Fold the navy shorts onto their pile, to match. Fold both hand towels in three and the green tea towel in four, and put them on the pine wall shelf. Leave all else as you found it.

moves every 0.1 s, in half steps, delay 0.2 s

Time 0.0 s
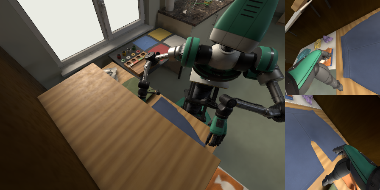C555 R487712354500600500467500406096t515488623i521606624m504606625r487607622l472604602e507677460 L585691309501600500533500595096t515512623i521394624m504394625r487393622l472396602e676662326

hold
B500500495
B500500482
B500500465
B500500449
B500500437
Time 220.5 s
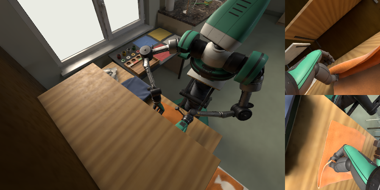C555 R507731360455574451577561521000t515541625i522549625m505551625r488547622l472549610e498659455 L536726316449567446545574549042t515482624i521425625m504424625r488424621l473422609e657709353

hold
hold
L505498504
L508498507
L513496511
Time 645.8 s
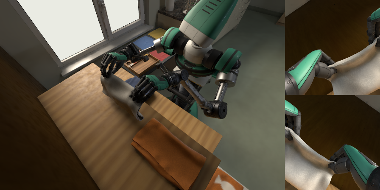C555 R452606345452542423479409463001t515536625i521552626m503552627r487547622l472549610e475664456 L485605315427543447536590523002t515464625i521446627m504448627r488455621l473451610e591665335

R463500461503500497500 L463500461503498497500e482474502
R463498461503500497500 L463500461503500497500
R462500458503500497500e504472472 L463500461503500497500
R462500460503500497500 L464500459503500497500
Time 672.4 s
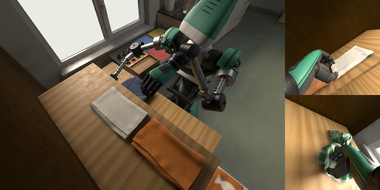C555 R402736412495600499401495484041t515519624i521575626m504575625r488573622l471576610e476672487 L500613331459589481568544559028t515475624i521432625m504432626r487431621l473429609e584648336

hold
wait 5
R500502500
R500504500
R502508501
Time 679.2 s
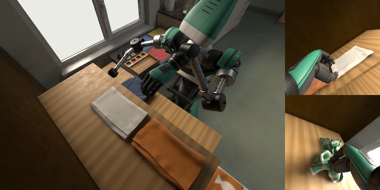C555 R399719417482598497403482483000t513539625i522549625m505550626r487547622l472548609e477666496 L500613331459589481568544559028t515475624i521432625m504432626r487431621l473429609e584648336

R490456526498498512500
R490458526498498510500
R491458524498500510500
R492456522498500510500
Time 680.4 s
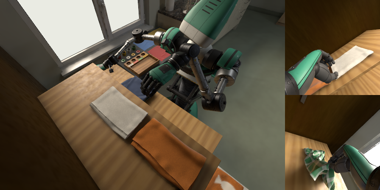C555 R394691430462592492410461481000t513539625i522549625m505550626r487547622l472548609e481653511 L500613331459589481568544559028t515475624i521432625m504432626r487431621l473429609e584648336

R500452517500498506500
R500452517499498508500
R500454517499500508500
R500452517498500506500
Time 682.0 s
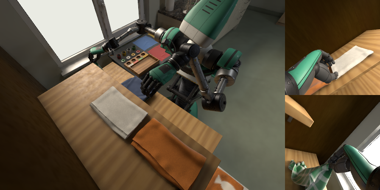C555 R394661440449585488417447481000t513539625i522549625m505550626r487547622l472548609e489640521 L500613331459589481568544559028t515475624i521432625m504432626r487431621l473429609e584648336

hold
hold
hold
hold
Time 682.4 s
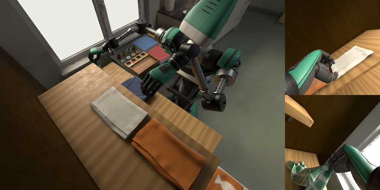C555 R394661440449585488417447481000t513539625i522549625m505550626r487547622l472548609e489640521 L500613331459589481568544559028t515475624i521432625m504432626r487431621l473429609e584648336

hold
hold
hold
hold
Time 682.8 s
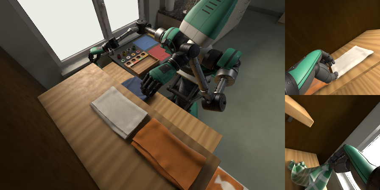C555 R394661440449585488417447481000t513539625i522549625m505550626r487547622l472548609e489640521 L500613331459589481568544559028t515475624i521432625m504432626r487431621l473429609e584648336

hold
hold
hold
hold
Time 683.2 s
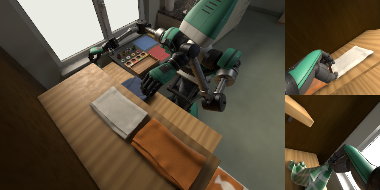C555 R394661440449585488417447481000t513539625i522549625m505550626r487547622l472548609e489640521 L500613331459589481568544559028t515475624i521432625m504432626r487431621l473429609e584648336

hold
hold
hold
hold
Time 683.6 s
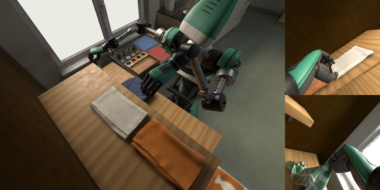C555 R394661440449585488417447481000t513539625i522549625m505550626r487547622l472548609e489640521 L500613331459589481568544559028t515475624i521432625m504432626r487431621l473429609e584648336

hold
hold
hold
hold
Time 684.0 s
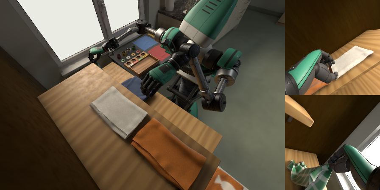C555 R394661440449585488417447481000t513539625i522549625m505550626r487547622l472548609e489640521 L500613331459589481568544559028t515475624i521432625m504432626r487431621l473429609e584648336

hold
hold
hold
hold
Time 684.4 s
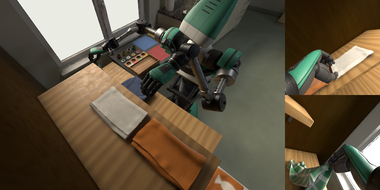C555 R394661440449585488417447481000t513539625i522549625m505550626r487547622l472548609e489640521 L500613331459589481568544559028t515475624i521432625m504432626r487431621l473429609e584648336

hold
hold
hold
hold
hold
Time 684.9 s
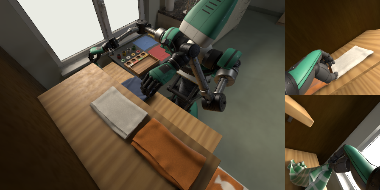C555 R394661440449585488417447481000t513539625i522549625m505550626r487547622l472548609e489640521 L500613331459589481568544559028t515475624i521432625m504432626r487431621l473429609e584648336

hold
R501490503
R502482505499500502500
R502468505499500504500
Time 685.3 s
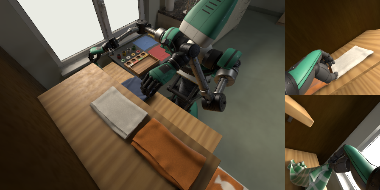C555 R394660440449585488417447481000t513539625i522549625m505550626r487547622l472548609e489640521 L500613331459589481568544559028t515475624i521432625m504432626r487431621l473429609e584648336

R504460506498498506500
R505450508498498506500
R505446508500498506500
R505440508500498506500e501504503
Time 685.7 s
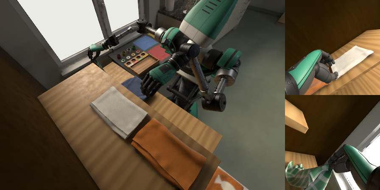C555 R394653442446583487419444481000t513539625i522549625m505550626r487547622l472548609e490639522 L500613331459589481568544559028t515475624i521432625m504432626r487431621l473429609e584648336

R505442508498498506500e503504503
R505440508497500507500
R505442508499500508500
R506440507499498508500
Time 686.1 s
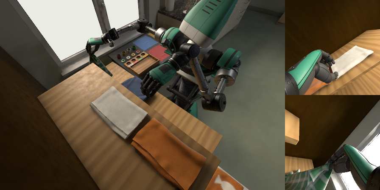C555 R395641444443581485422441481000t513539625i522549625m505550626r487547622l472548609e491639523 L500613331459589481568544559028t515475624i521432625m504432626r487431621l473429609e584648336

R506442507498498506500
R506442507498498506500
R506440507497498507500
R506440507497500507500
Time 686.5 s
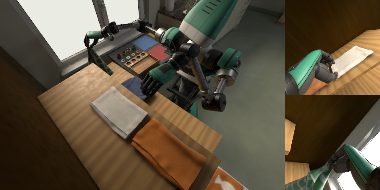C555 R396629445439578484425437480000t513539625i522549625m505550626r487547622l472548609e490639523 L500613331459589481568544559028t515475624i521432625m504432626r487431621l473429609e584648336

R506440507497500507500
R507442505500498506500
R507442505500498506500
R507442505498498506500
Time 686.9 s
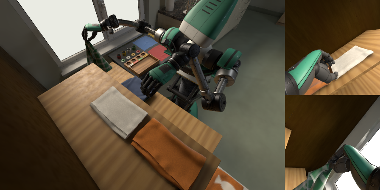C555 R397617446436574482428433481000t513539625i522549625m505550626r487547622l472548609e488640521 L500613331459589481568544559028t515475624i521432625m504432626r487431621l473429609e584648336

R507440505498498506500
R507440505498498506500
R507440503498498506500
R507440503498498506500
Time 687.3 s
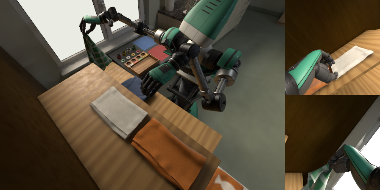C555 R399605447433572480431431480000t513539625i522549625m505550626r487547622l472548609e484642516 L500613331459589481568544559028t515475624i521432625m504432626r487431621l473429609e584648336

R509440504500498506500e477498466
R509442504500498506500
R509440504498498506500
R507442503498498506500
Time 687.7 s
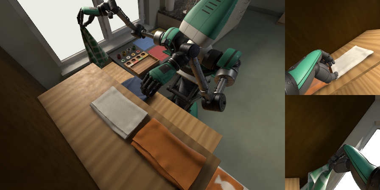C555 R400593447431569479434428479000t513539625i522549625m505550626r487547622l472548609e479643509 L500613331459589481568544559028t515475624i521432625m504432626r487431621l473429609e584648336

R508440501498498506500
R509442499498498506500
R511442500498498506500
R510446502498498506500
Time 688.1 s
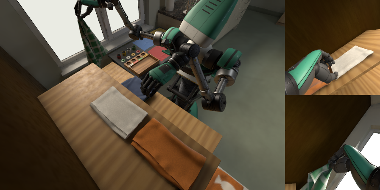C555 R402581447429567476436426479000t513539625i522549625m505550626r487547622l472548609e475640500 L500613331459589481568544559028t515475624i521432625m504432626r487431621l473429609e584648336

R508454501499498504500
R506466500499498504500
R504476500
R502486501
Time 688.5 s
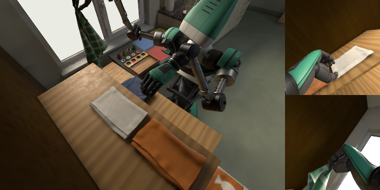C555 R403572447428565475439424479000t513539625i522549625m505550626r487547622l472548609e474636493 L500613331459589481568544559028t515475624i521432625m504432626r487431621l473429609e584648336

hold
hold
hold
hold
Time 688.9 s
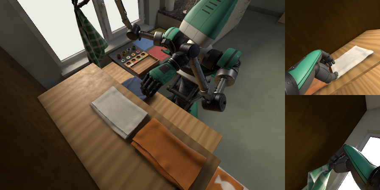C555 R403570447428564475439423479000t513539625i522549625m505550626r487547622l472548609e473635492 L500613331459589481568544559028t515475624i521432625m504432626r487431621l473429609e584648336

hold
hold
hold
hold
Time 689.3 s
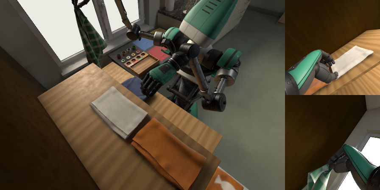C555 R403570447428564475439423479000t513539625i522549625m505550626r487547622l472548609e473635492 L500613331459589481568544559028t515475624i521432625m504432626r487431621l473429609e584648336

hold
hold
hold
hold
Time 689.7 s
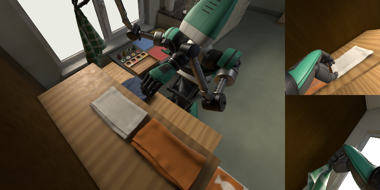C555 R403570447428564475439423479000t513539625i522549625m505550626r487547622l472548609e473635492 L500613331459589481568544559028t515475624i521432625m504432626r487431621l473429609e584648336

hold
hold
hold
hold
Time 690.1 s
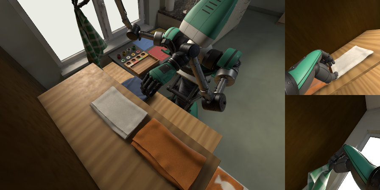C555 R403570447428564475439423479000t513539625i522549625m505550626r487547622l472548609e473635492 L500613331459589481568544559028t515475624i521432625m504432626r487431621l473429609e584648336

hold
hold
hold
hold
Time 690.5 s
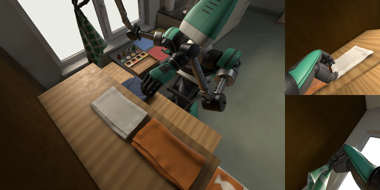C555 R403570447428564475439423479000t513539625i522549625m505550626r487547622l472548609e473635492 L500613331459589481568544559028t515475624i521432625m504432626r487431621l473429609e584648336

hold
hold
hold
hold
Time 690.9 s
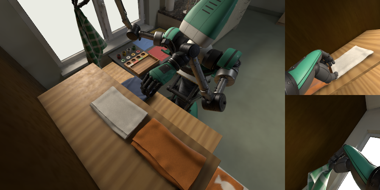C555 R403570447428564475439423479000t513539625i522549625m505550626r487547622l472548609e473635492 L500613331459589481568544559028t515475624i521432625m504432626r487431621l473429609e584648336

hold
hold
hold
hold
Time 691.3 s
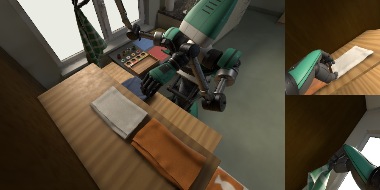C555 R403570447428564475439423479000t513539625i522549625m505550626r487547622l472548609e473635492 L500613331459589481568544559028t515475624i521432625m504432626r487431621l473429609e584648336

hold
hold
hold
hold
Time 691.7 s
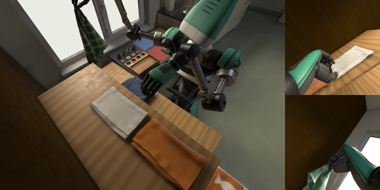C555 R403570447428564475439423479000t513539625i522549625m505550626r487547622l472548609e473635492 L500613331459589481568544559028t515475624i521432625m504432626r487431621l473429609e584648336

hold
hold
hold
hold
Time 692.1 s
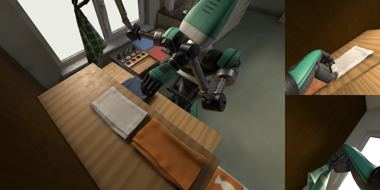C555 R403570447428564475439423479000t513539625i522549625m505550626r487547622l472548609e473635492 L500613331459589481568544559028t515475624i521432625m504432626r487431621l473429609e584648336

hold
hold
hold
hold
hold
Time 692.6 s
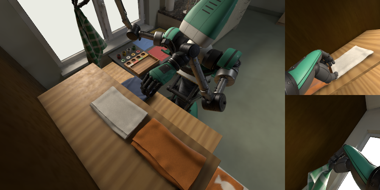C555 R403570447428564475439423479000t513539625i522549625m505550626r487547622l472548609e473635492 L500613331459589481568544559028t515475624i521432625m504432626r487431621l473429609e584648336

hold
hold
hold
hold
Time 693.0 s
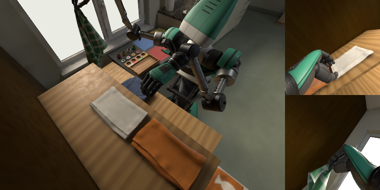C555 R403570447428564475439423479000t513539625i522549625m505550626r487547622l472548609e473635492 L500613331459589481568544559028t515475624i521432625m504432626r487431621l473429609e584648336

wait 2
R510498497500498500500 L504500500
R520498492 L510498497498500499500
R532500489500494500500 L515498495496500500500
R540500483500492500500 L518498492496500500500
R550498480500490500500 L522500491494500500500
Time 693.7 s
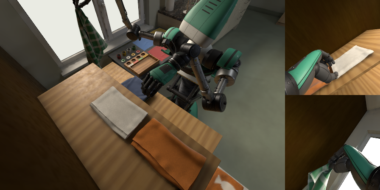C555 R407570446428564473440423478000t513539625i522549625m505550626r487547622l472548609e474636493 L501612330459589480568545558028t515475624i521432625m504432626r487431621l473429609e585649335

R556498476500490500500 L525500490493500502500
R559500473500490500500 L525500490493500502500
R559500473503490499500e500498504 L526498488494500500500
R557500472501488498500 L525498490494500500500
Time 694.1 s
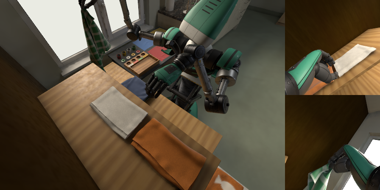C555 R418570441430564468442423474000t513539625i522549625m505550626r487547622l472548609e474637494 L506613328458587476568548556028t515475624i521432625m504432626r487431621l473429609e588651333

R557498472500488500500 L525498490494500500500
R556500470500488500500 L525500490493500502500
R554500469500490500500 L526500488491500501500
R551500466500490500500 L523500489
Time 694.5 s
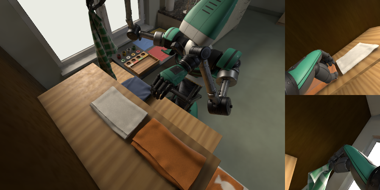C555 R431570434433564463444423469000t513539625i522549625m505550626r487547622l472548609e474636493 L511612326458586471567551553028t515475624i521432625m504432626r487431621l473429609e592652331

R552498464500488500500 L523498489494500500500
R550500463501490498500 L523500489495502502500
R550500463501490498500 L524500488497504503500
R548502463501490498500 L524500488498506506500
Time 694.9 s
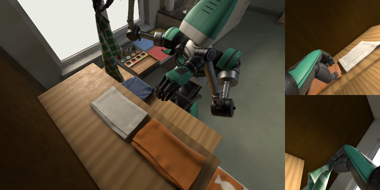C555 R440570427436564458446423465000t513539625i522549625m505550626r487547622l472548609e473635490 L515612324457584468567554550028t515475624i521432625m504432626r487431621l473429609e596654330

R551502461501490498500 L524500488496506505500
R549504461503492499500 L522500487496506505500
R549504461503492499500e498488478 L522500487497506503500
R548506463501490498500 L522500487499504504500
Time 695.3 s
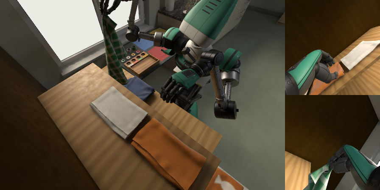C555 R450571419439565455448424461000t513539625i522549625m505550626r487547622l472548609e472633484 L520612321453582468568557546028t515475624i521432625m504432626r487431621l473429609e601658329

R548506463501490498500 L523500489498504506500
R549508461501492498500 L523500489498506506500
R550508459500492500500 L522500487497506503500
R548508458501490498500 L521500484497506503500
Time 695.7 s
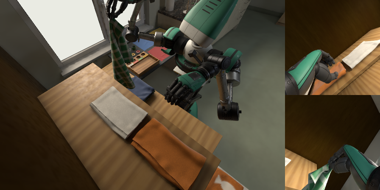C555 R460572411442566452449425457000t513539625i522549625m505550626r487547622l472548609e472631479 L524612319449580468567560543028t515475624i521432625m504432626r487431621l473429609e606661328

R545508459501490498500 L520500486496504505500
R543508465501492498500 L519500490498504506500
R537506469500492500500 L516500491499504504500
R528504476500494500500 L513500494499504502500
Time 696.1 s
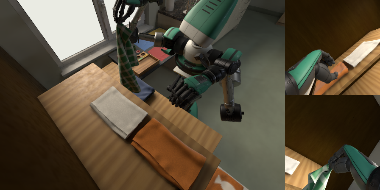C555 R470574403446567449452426454000t513539625i522549625m505550626r487547622l472548609e472630473 L528612316446578468567563539028t515475624i521432625m504432626r487431621l473429609e610664328

R520504482500496500500 L508500495499502502500
hold
R503500497
hold
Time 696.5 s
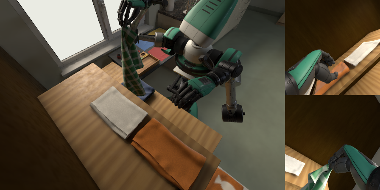C555 R474575399447567447453426453000t513539625i522548625m505550626r487547622l472548609e472629469 L530613315444577469567564538028t515475624i521432625m504432626r487431621l473429609e612665328

hold
hold
B499501500
B494504500
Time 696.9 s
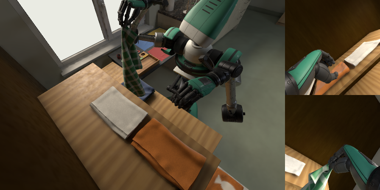C555 R474575399448567447453426453000t513539625i522548625m505550626r487547622l472548609e472629469 L530612315444577469567564538028t515475624i521432625m504432626r487431621l473429609e612665328

L502498501 B486510500
B476517500
B468523500
B461527500
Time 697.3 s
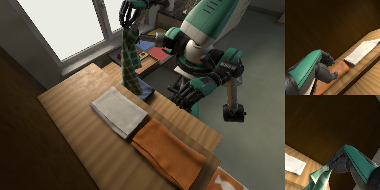C555 R478576399448567447453426452000t513539625i522548625m505550626r487547622l472548609e478629471 L534613316444577469567564538028t515475624i521432625m504432626r487431621l473429609e618665329

B457531500
B454533500
B454532500
B457530501
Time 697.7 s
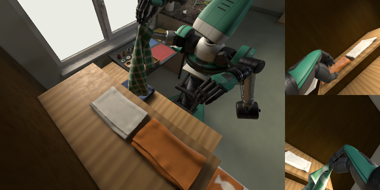C555 R503575404448567447453426453000t513539625i522548625m505550626r487547622l472548609e498629475 L559612321444577469567564538028t515475624i521432625m504432626r487431621l473429609e638665333

B462527501
B469523500
R494502498 B477516500
B487509500
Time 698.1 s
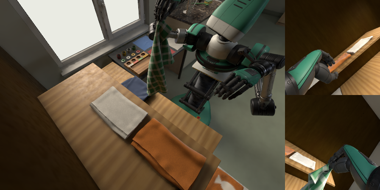C555 R521575408447567447453425453000t513539625i522548625m505550626r487547622l472548609e517629478 L576612324444576468566565538028t515475624i521432625m504432626r487431621l473429609e657665337

hold
hold
hold
hold
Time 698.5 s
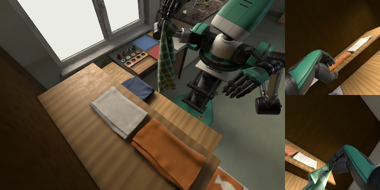C555 R524575409447567447453426453000t513539625i522548625m505550626r487547622l472548609e521629479 L579612325444577469567564538028t515475624i521432625m504432626r487431621l473429609e661665338

hold
hold
hold
hold
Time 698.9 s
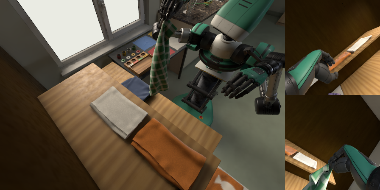C555 R524575409448567447453426452000t513539625i522548625m505550626r487547622l472548609e521629479 L580612325444577469567564538028t515475624i521432625m504432626r487431621l473429609e661665338

hold
hold
hold
hold
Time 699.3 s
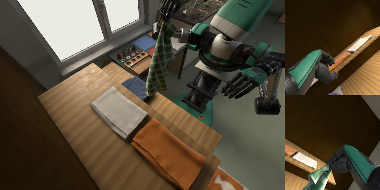C555 R523575408448567447453426452000t513539625i522548625m505550626r487547622l472548609e521629479 L579612325444577469567564538028t515475624i521432625m504432626r487431621l473429609e661665338

hold
hold
hold
hold
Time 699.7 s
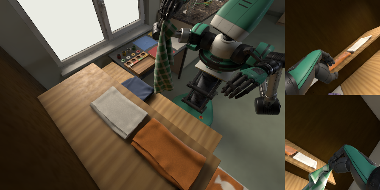C555 R523575408448567447453426452000t513539625i522548625m505550626r487547622l472548609e521629479 L579612325444577469567564538028t515475624i521432625m504432626r487431621l473429609e661665338

hold
hold
hold
hold
